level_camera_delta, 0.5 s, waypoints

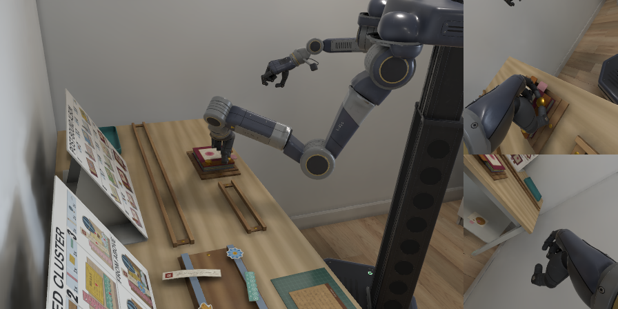R 183 498 1656, -28 93 24, -93 -20 -32, 20, tips 16 23 106, 17 72 107, 6 44 74, -10 40 66, -21 39 59. L 9 605 1177, -1 100 0, -14 0 -99, 9, tips 17 -30 107, 18 -64 108, 7 -45 62, -10 -42 56, -22 -41 51. Base. Camera 639, 2 44 90, 100 -4 0

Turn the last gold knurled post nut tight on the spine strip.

R500500500500500500499t500500500i500500500m500500500r500500500l500499500 L501501498500401500506t500504500i500497500m500501505r500501504l500502503 B500500500
